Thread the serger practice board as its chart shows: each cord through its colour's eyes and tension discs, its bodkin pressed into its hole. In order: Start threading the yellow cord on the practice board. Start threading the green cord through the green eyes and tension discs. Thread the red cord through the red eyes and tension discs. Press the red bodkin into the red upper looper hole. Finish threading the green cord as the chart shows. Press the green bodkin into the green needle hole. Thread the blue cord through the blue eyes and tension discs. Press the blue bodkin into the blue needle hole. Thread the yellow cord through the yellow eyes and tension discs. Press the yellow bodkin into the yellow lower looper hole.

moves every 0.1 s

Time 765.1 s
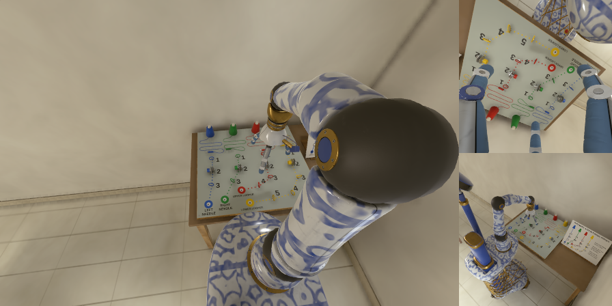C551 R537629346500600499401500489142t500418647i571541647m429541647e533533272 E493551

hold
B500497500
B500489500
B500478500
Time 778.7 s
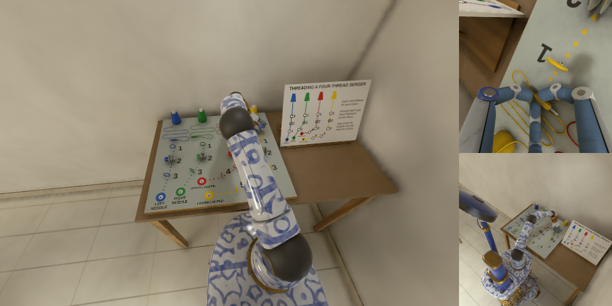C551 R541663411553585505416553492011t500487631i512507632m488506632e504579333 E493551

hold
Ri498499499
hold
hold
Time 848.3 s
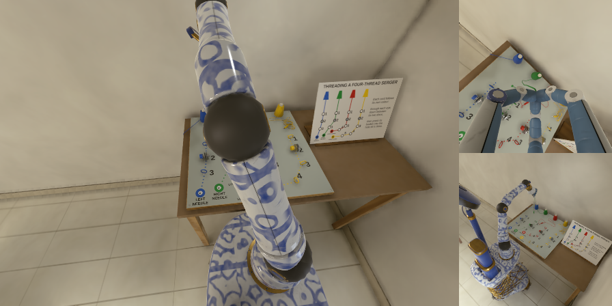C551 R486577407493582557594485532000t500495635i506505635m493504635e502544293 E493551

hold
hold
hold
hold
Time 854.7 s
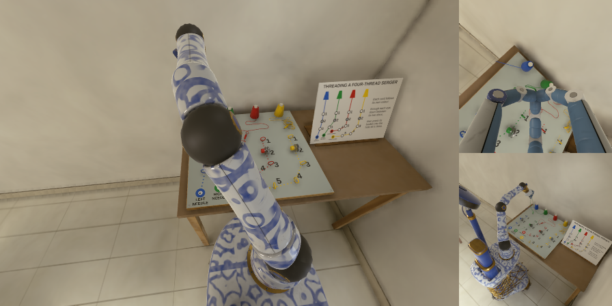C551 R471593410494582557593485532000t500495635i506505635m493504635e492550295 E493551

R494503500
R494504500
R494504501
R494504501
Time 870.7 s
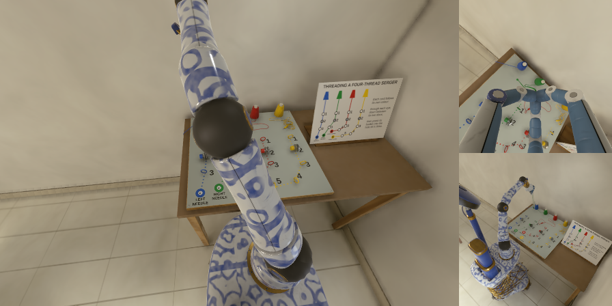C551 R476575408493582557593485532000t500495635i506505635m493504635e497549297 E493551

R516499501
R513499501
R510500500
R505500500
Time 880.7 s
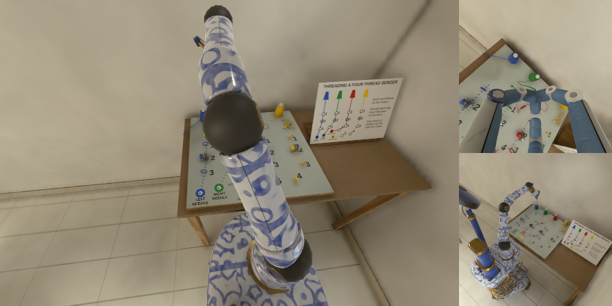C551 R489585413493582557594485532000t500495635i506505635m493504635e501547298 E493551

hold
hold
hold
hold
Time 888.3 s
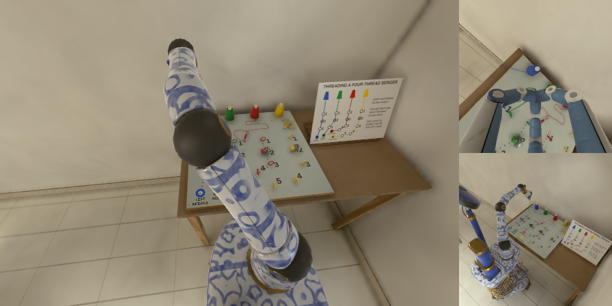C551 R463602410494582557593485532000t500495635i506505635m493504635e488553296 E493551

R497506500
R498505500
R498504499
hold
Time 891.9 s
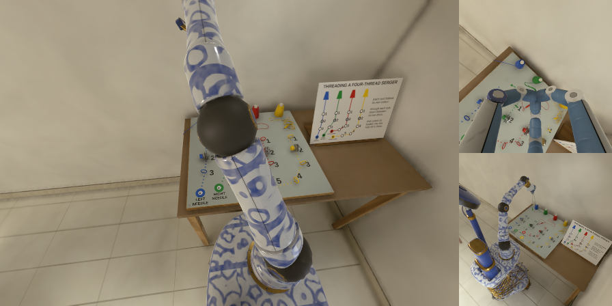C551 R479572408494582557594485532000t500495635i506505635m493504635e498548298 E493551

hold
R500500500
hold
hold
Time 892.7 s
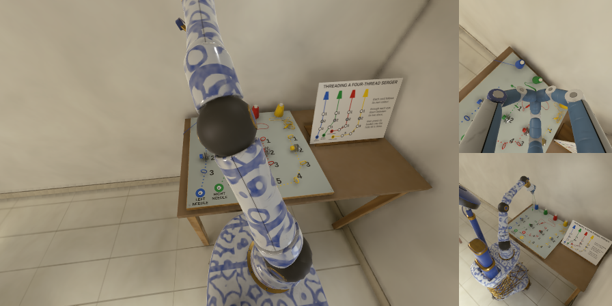C551 R479572408494582557594485532000t500495635i506505635m493504635e498548298 E493551

hold
hold
hold
hold
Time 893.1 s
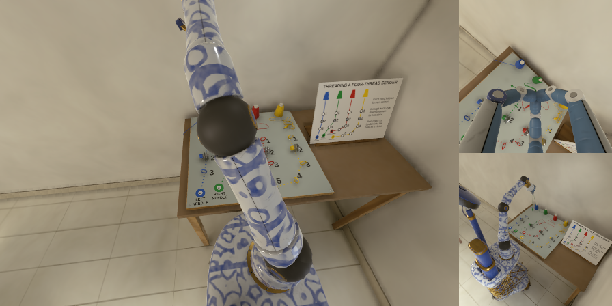C551 R479572408494582557594485532000t500495635i506505635m493504635e498548298 E493551

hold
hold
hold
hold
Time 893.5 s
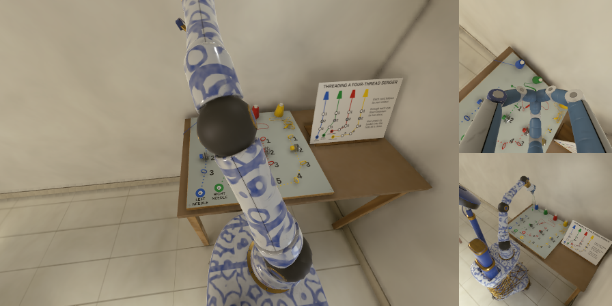C551 R479572408494582557594485532000t500495635i506505635m493504635e498548298 E493551

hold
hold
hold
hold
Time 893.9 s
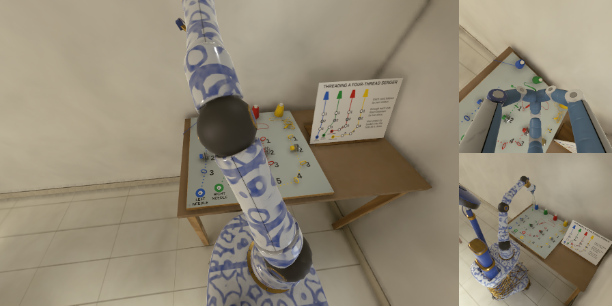C551 R479572408494582557594485532000t500495635i506505635m493504635e498548298 E493551

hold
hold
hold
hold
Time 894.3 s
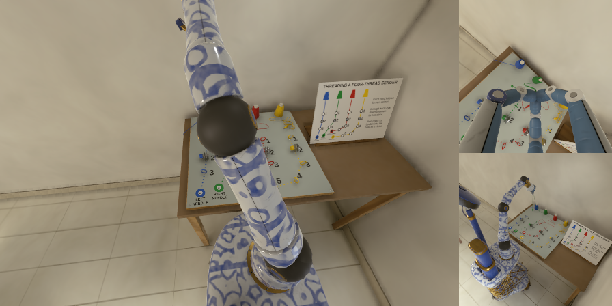C551 R479572408494582557594485532000t500495635i506505635m493504635e498548298 E493551

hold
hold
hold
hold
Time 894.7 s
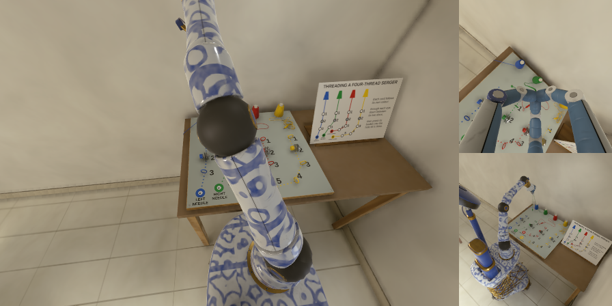C551 R479572408494582557594485532000t500495635i506505635m493504635e498548298 E493551

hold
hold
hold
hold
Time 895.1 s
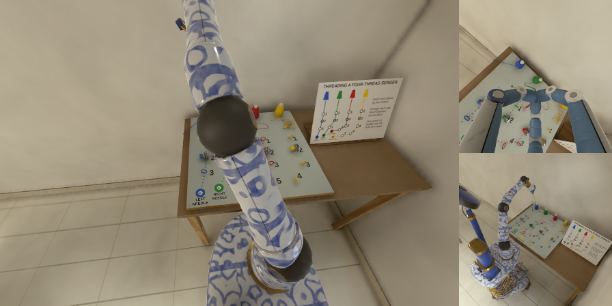C551 R479572408494582557594485532000t500495635i506505635m493504635e498548298 E493551

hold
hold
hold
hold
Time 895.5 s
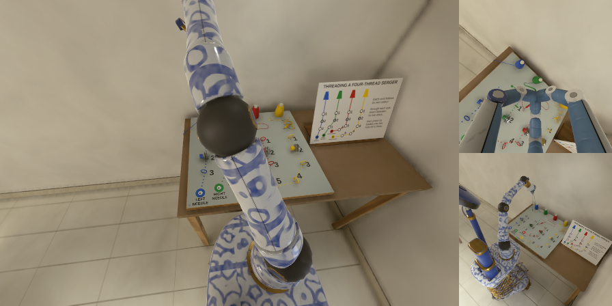C551 R479572408494582557594485532000t500495635i506505635m493504635e498548298 E493551

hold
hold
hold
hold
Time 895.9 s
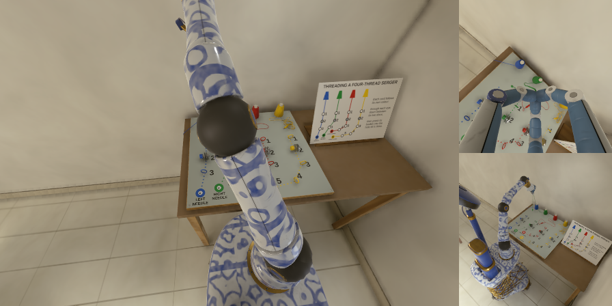C551 R479572408494582557594485532000t500495635i506505635m493504635e498548298 E493551

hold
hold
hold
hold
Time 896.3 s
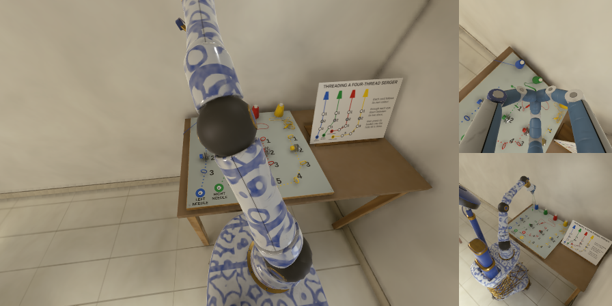C551 R479572408494582557594485532000t500495635i506505635m493504635e498548298 E493551

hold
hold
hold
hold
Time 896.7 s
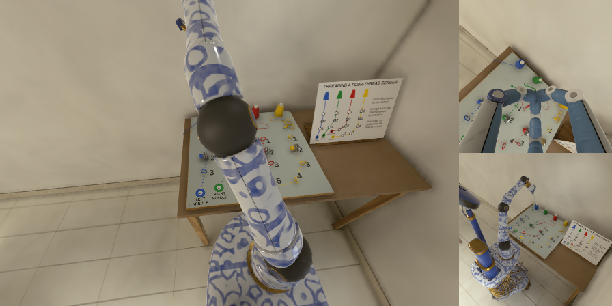C551 R479572408494582557594485532000t500495635i506505635m493504635e498548298 E493551

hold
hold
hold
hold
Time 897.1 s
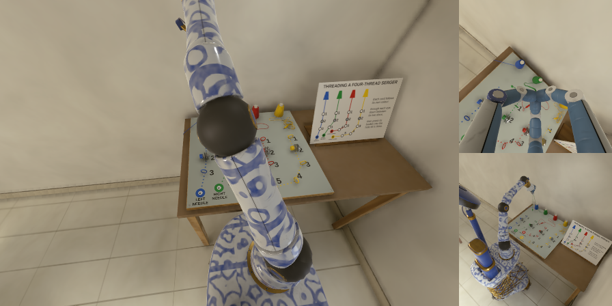C551 R479572408494582557594485532000t500495635i506505635m493504635e498548298 E493551

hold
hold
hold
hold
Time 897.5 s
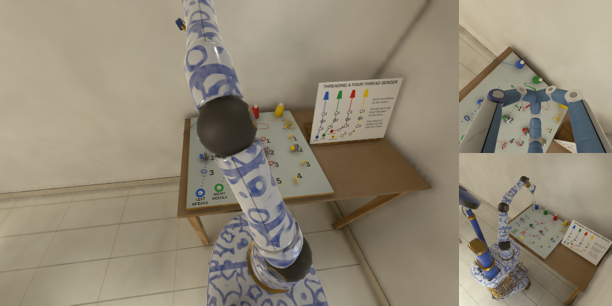C551 R479572408494582557594485532000t500495635i506505635m493504635e498548298 E493551

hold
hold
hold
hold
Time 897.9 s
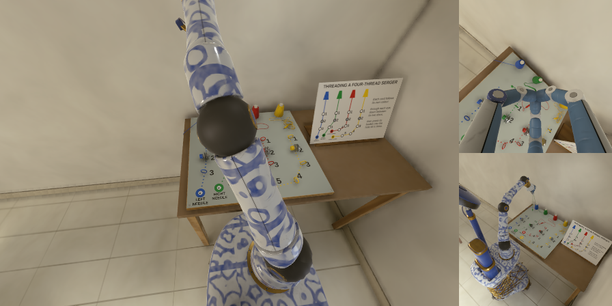C551 R479572408494582557594485532000t500495635i506505635m493504635e498548298 E493551

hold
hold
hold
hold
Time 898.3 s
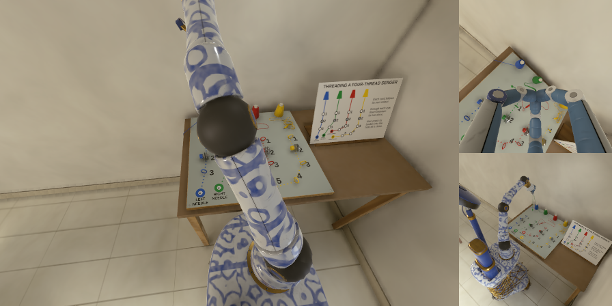C551 R479572408494582557594485532000t500495635i506505635m493504635e498548298 E493551

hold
R497501499
R494503499
R492504498
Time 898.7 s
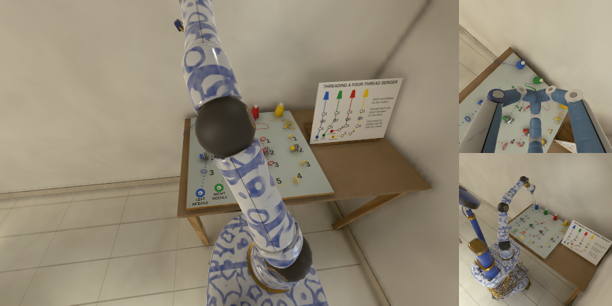C551 R477573408494582557594485532000t500495635i506505635m493504635e498548297 E493551

R491504498
R490504498
R489505498
R487506497
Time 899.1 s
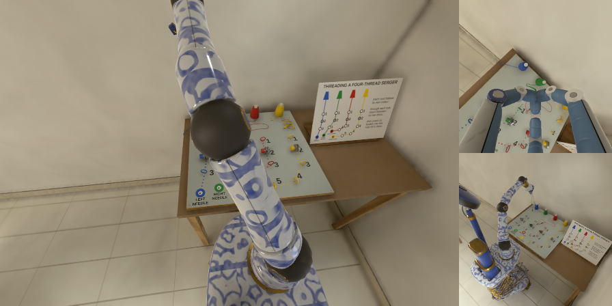C551 R472575407494582557594485532000t500495635i506505635m493504635e496549297 E493551

R484507496
R482508496
R482509497
R481509497
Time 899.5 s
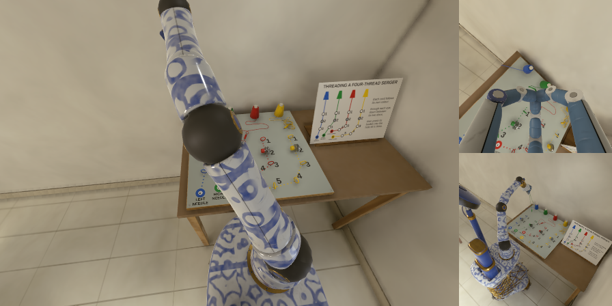C551 R465579406494582557594485532000t500495635i506505635m493504635e492550296 E493551

R480509496
R479509496
R479508496
R480508497
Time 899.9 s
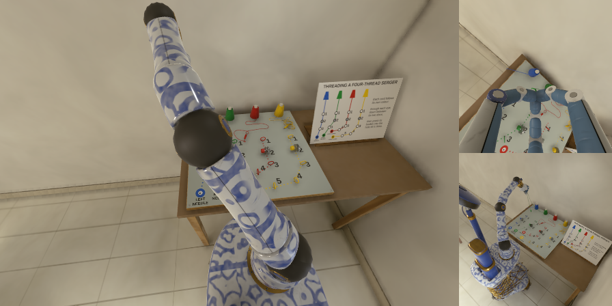C551 R455583404494582557594485532000t500495635i506505635m493504635e488553296 E493551

R479509497
R479509496
R479508496
R479507497
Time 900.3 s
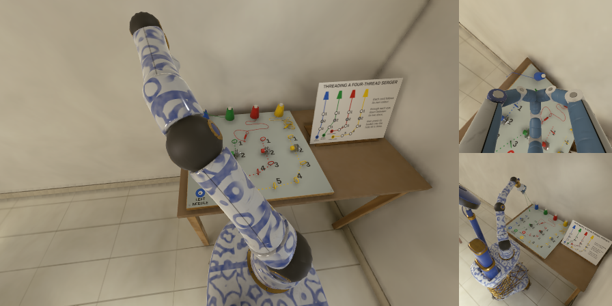C551 R446586403494582557594485532000t500495635i506505635m493504635e484556296 E493551

R479507497
R479506497
R479506497500500501500
R480507498
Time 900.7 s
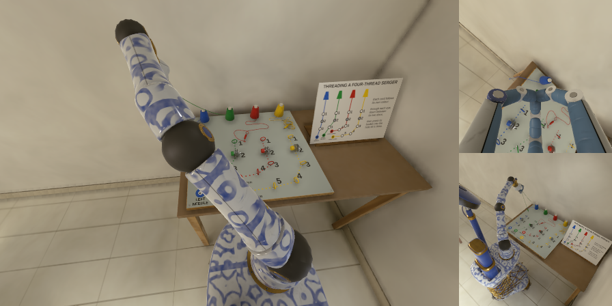C551 R437589402494582557594485532000t500495635i506505635m493504635e481561299 E493551

R481509497
R482512496
R484515495
R488518495
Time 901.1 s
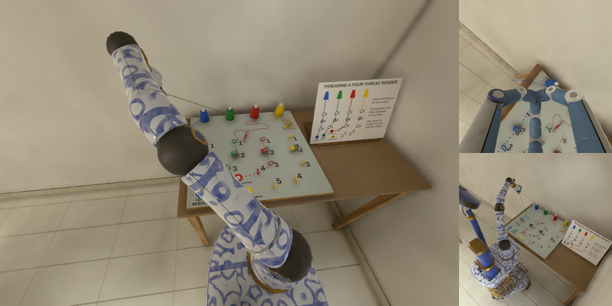C551 R429595400494582557594485532000t500495635i506505635m493504635e477565299 E493551

R490518494
R491519493
R492520494e491504489
R494520494
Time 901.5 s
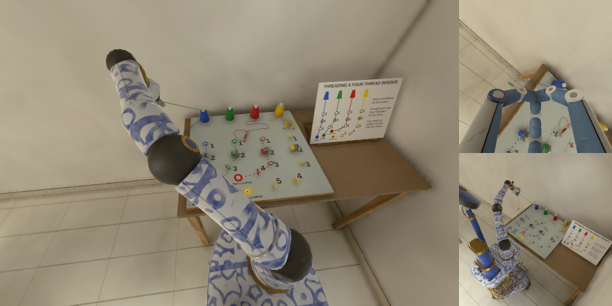C551 R426604398493582557594485532000t500495635i506505635m493504635e474566295 E493551

R496519495
R498512497
hold
R500500499
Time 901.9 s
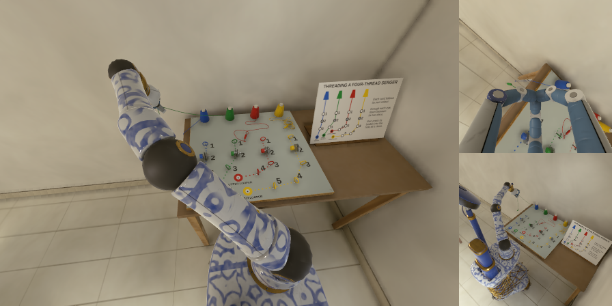C551 R425608397493582557594485532000t500495635i506505635m493504635e472566292 E493551

hold
hold
R499509498
R497518496
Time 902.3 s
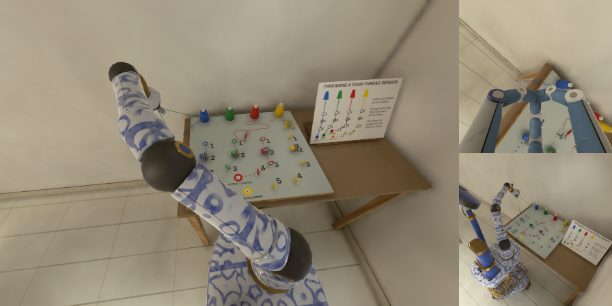C551 R424611396493582557594485532000t500495635i506505635m493504635e471566292 E493551

R495521494
R497521494
R497522494
R498522495
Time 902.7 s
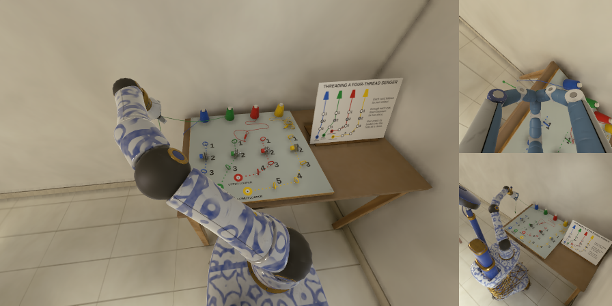C551 R423621393493582557594485532000t500495635i506505635m493504635e469568288 E493551

R498522495
R498522495
R499522495
R499521495
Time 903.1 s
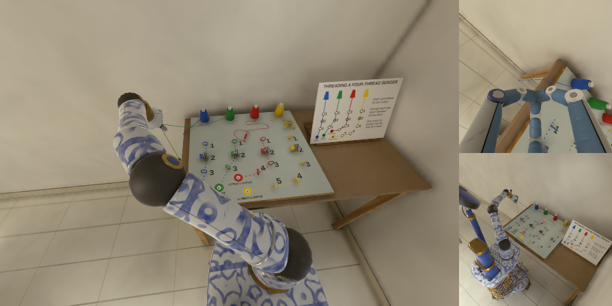C551 R422631391493582557594485532000t500495635i506505635m493504635e467569286 E493551

R499521495
R499522495
R499521494
R500521494
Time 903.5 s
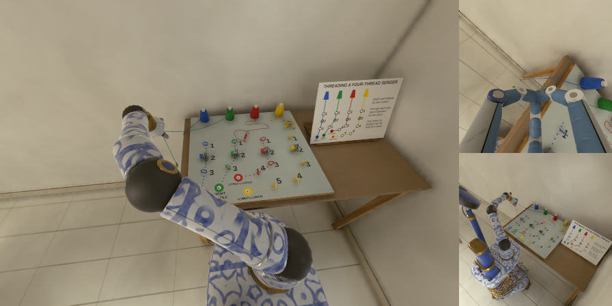C551 R421640389493582557594485532000t500495635i506505635m493504635e465571284 E493551

R500522495
R500522496
R500522497
R500522497
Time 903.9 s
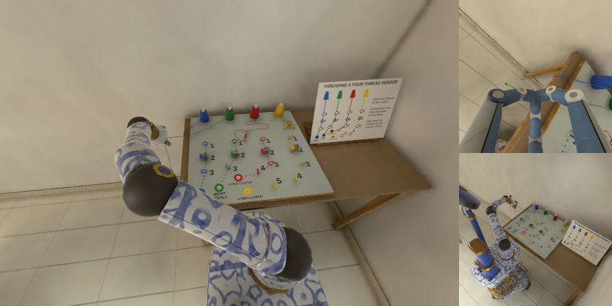C551 R421650387493582557594485532000t500495635i506505635m493504635e463574283 E493551

R500522498
R500522499
R500521500
R500519500
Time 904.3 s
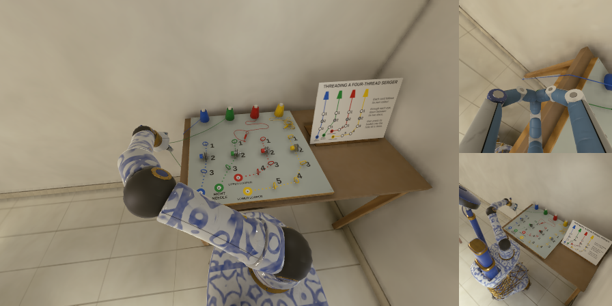C551 R421660387493582557594485532000t500495635i506505635m493504635e461578284 E493551

R500518500
R501516500
R501514500
R500512500
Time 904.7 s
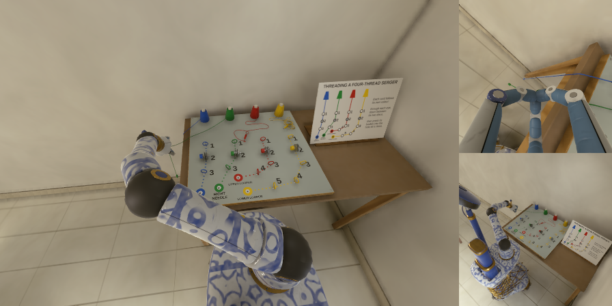C551 R421666387493582557594485532000t500495635i506505635m493504635e459582285 E493551

R500510499
R500509499
R500505500
hold
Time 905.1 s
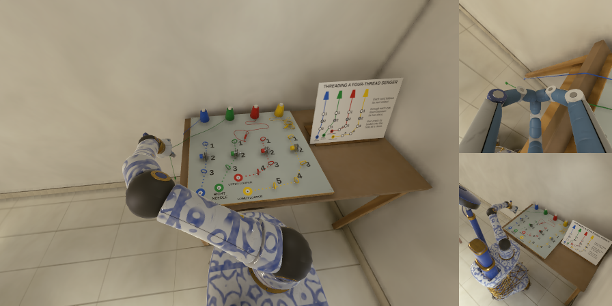C551 R421670387493582557594485532000t500495635i506505635m493504635e459584285 E493551

hold
hold
hold
hold
